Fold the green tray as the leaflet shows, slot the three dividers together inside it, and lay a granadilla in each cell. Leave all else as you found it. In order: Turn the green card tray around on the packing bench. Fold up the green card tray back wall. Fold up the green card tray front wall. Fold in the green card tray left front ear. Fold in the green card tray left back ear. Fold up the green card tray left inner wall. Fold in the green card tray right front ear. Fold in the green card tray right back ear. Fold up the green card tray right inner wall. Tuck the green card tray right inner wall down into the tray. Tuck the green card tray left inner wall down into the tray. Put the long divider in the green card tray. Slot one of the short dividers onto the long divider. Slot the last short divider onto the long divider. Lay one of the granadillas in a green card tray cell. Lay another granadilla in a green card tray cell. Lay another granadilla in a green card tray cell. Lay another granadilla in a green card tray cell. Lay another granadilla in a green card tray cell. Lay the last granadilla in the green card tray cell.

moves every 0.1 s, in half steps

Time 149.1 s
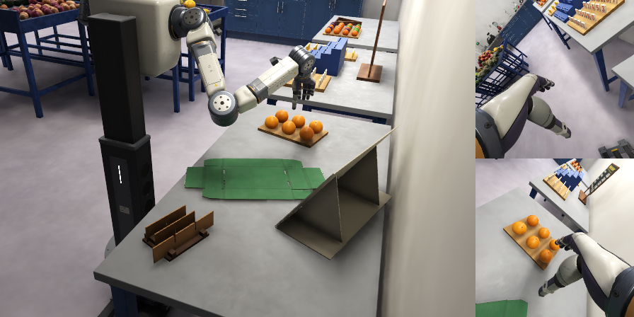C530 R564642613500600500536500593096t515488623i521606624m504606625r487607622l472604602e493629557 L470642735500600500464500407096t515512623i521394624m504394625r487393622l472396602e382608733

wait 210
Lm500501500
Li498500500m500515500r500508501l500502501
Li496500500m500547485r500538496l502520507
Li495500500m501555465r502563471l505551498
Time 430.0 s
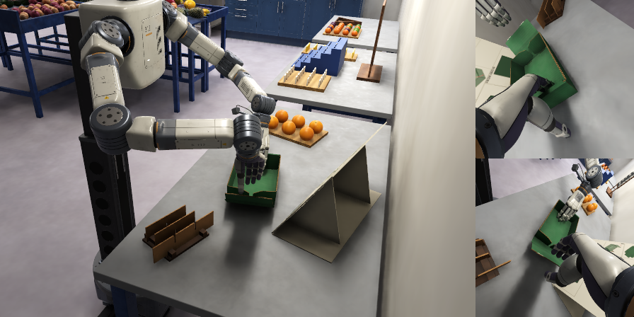C530 R510657488498600490516510598040t515519625i521574625m504574625r487575622l472577609e430607467 L522691575501600504516496599096t515512623i520395625m502379622r487393622l472396602e496625669

Lm500502502
Li501498499m501505502
Lm501510503
Lm501512504
Lm501513504
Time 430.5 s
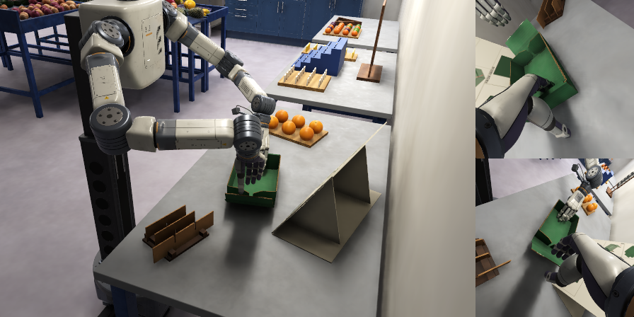C530 R510657488498600490516510598040t515519625i521574625m504574625r487575622l472577609e430607467 L522691575501600504516496599096t515512623i521397625m503378622r487393622l472396602e496625669

Li501496498m501515504
Li501495498m502517504
Li501494498m502518504
Lm502519504
Li501494498m501521504
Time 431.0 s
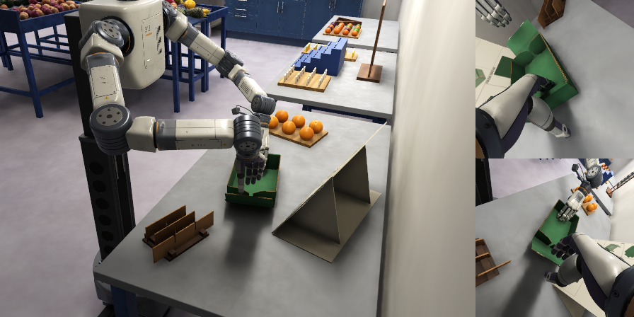C530 R510657488498600490516510598040t515519625i521574625m504574625r487575622l472577609e430607467 L522690574501600503516496599096t515512623i522392623m504386623r487393622l472396602e496625669

Li500498499m501523503
Li499502501m501522503
Lm501521503
hold
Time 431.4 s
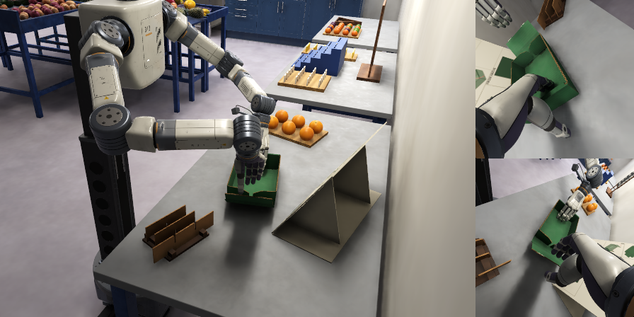C530 R510657488498600490516510598040t515519625i521574625m504574625r487575622l472577609e430607467 L522690574501600503516497599096t515512623i521393624m504396625r487393622l472396602e496625669

hold
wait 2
Lm500508502
Lm500506503
Lm500504503
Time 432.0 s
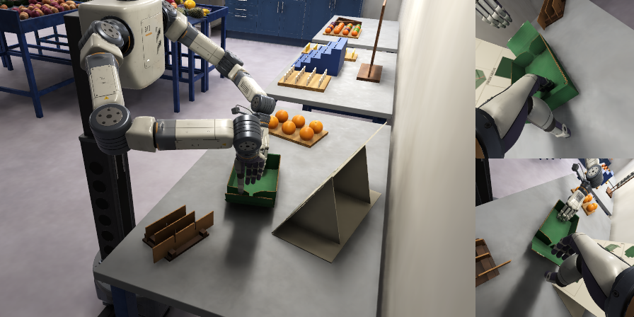C530 R510657488498600490516510598040t515519625i521574625m504574625r487575622l472577609e430607467 L522690574501600503516497599096t515512623i521394624m505401626r487393622l472396602e496625669

Lm500503503
Lm500502502
Lm500500502
Lm500499501
Lm499498501
Lm499497501
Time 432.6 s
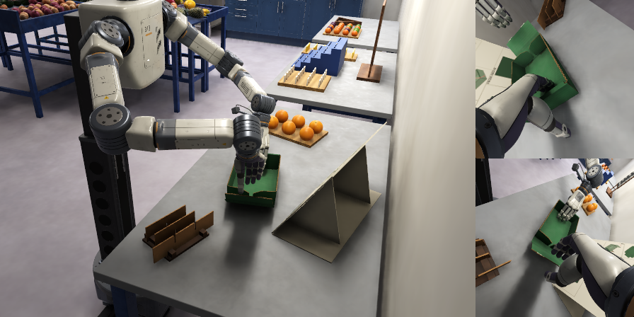C530 R510657488498600490516510598040t515519625i521574625m504574625r487575622l472577609e430607467 L522690575501600503516497599096t515512623i521394624m505399626r487393622l472396602e496625669

Lm499496501
Lm499495501
Lm499495501
Lm499494501
Lm499493501
Lm498492501
hold
Lm498491500
Lm498490500
hold
Lm498489499
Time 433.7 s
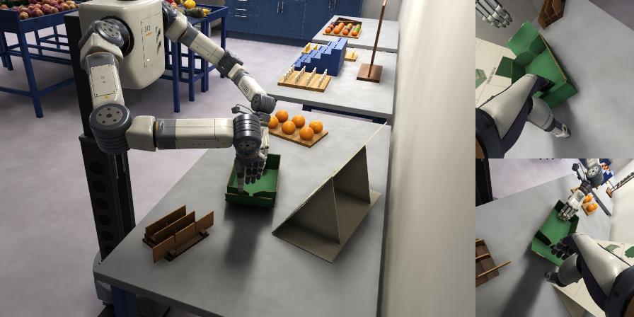C530 R509657489498599490516510598040t515519625i521574625m504574625r487575622l472577609e430607467 L522690575501600503516497599096t515512623i521394624m504397626r487393622l472396602e496625670

Lm498489499
Lm498488498
hold
Lm498487498
hold
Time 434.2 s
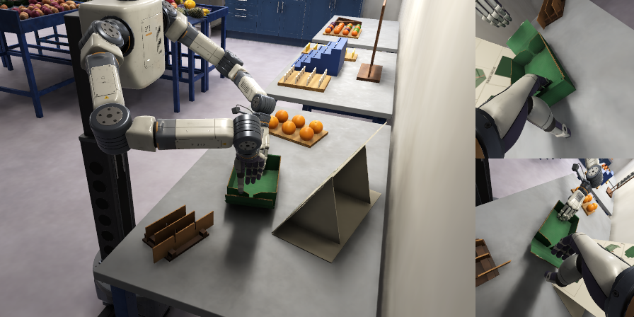C530 R510657488498599490516510598040t515519625i521574625m504574625r487575622l472577609e430607467 L522690575501600503516496599096t515512623i521394624m504390624r487393622l472396602e496625670

Lm498493500
Lm499496501
Lm499499501
Lm500504502
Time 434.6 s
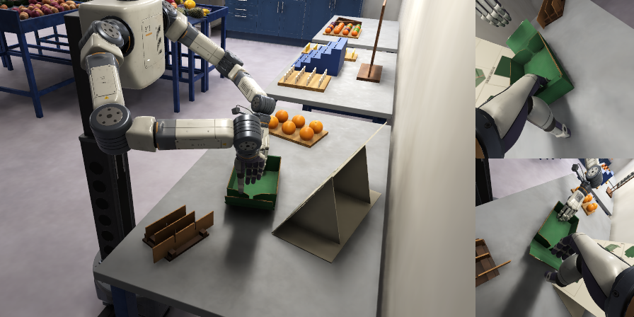C530 R510657488498600490516510598040t515519625i521574625m504574625r487575622l472577609e430607467 L522691575501600504516496599096t515512623i521394624m502381623r487393622l472396602e496625669

Lm500508503
Lm501510503
Li501501500m501512503
Lm501513504
Lm502515504
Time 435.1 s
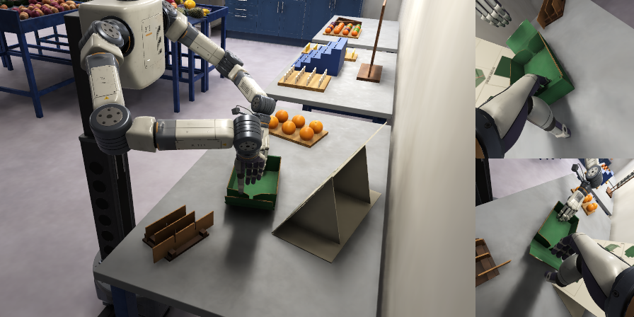C530 R510657488498600490516510598040t515519625i521574625m504574625r487575622l472577609e430607467 L522690574501600503516496599096t515512623i521395624m503383623r487393622l472396602e496625669

hold
Lm502517504
Lm502519505
Lm502520505
Li499501500m502522505
Li499500500m502523504
Li500499500m502523503
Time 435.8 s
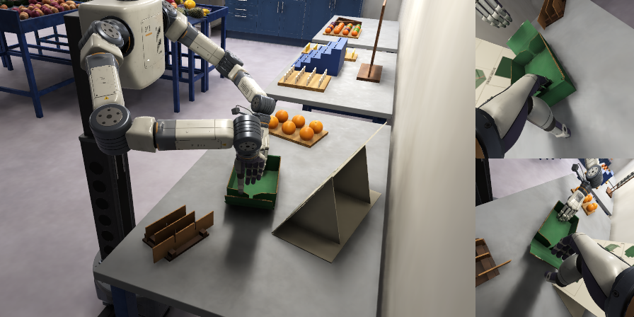C530 R510657488498600490516510598040t515519625i521574625m504574625r487575622l472577609e430607467 L522690574501600503516497599096t515512623i521396624m504389625r487393622l472396602e496625669

Lm501522502
hold
Lm500513502
Lm500510502
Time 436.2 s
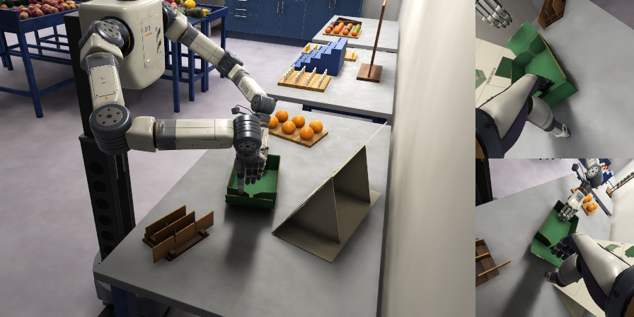C530 R510657488498600490516510598040t515519625i521574625m504574625r487575622l472577609e430607467 L522690574501600503516497599096t515512623i521394624m505404625r487393622l472396602e496625669

Lm500507501
Lm500504501
Lm500501502
Lm499498503
Lm499495503
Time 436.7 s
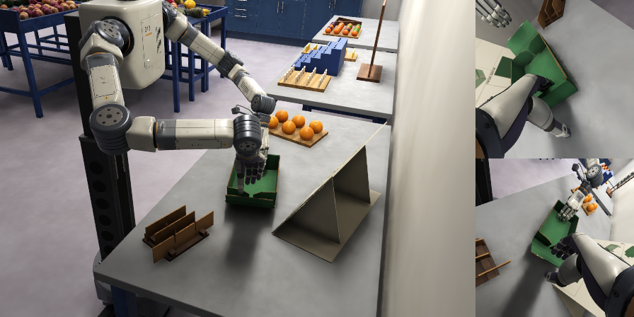C530 R510657488498600490516510598040t515519625i521574625m504574625r487575622l472577609e430607467 L522690574501600504516496599096t515512623i521394624m505408625r487393622l472396602e496625669

Lm499494502
Lm499492502
Lm499491502
Lm499489501
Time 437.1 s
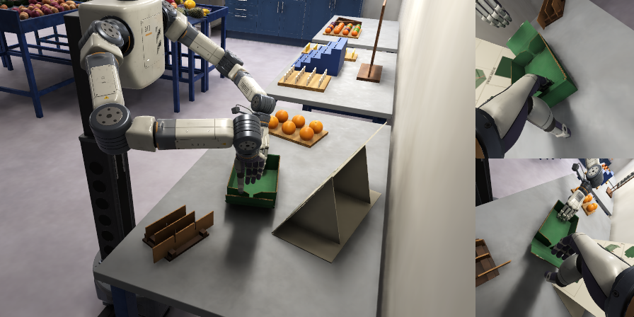C530 R510657488498600490516510598040t515519625i521574625m504574625r487575622l472577609e430607467 L522690575501600504516496599096t515512623i521394624m504406626r487393622l472396602e496625669

Lm499486501
Lm499484500
L500516502m499482500
L500506502m498480499
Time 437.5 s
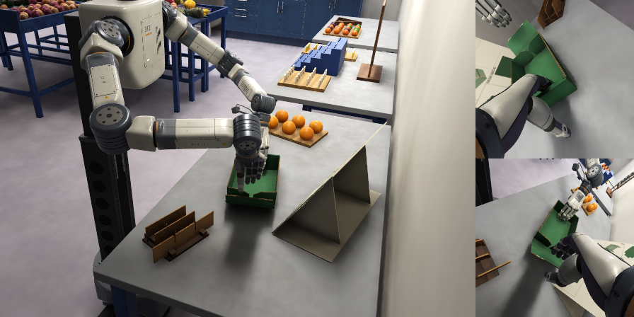C530 R510657489498599490516510598040t515519625i521574625m504574625r487575622l472577609e430607467 L522690575501600504516496599096t515512623i521394624m505404626r487393622l472396602e496625670

L500494500m498478498
L500486498m499483497
L500482498m500496499
Lm501508501
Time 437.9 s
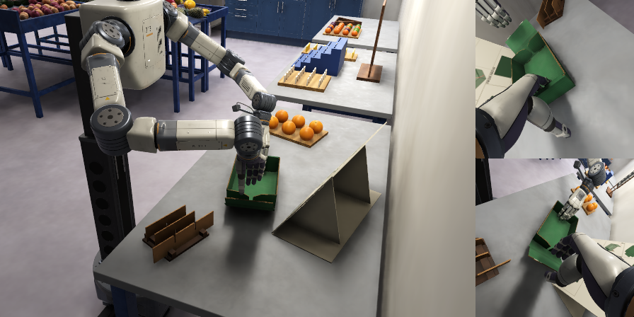C530 R510658488498600490516510598040t515519625i521574625m504574625r487575622l472577609e430607467 L522687575501600507516493598096t515512623i521394624m503381624r487393622l472396602e497624669

Lm501512501
hold
Lm500504500
hold
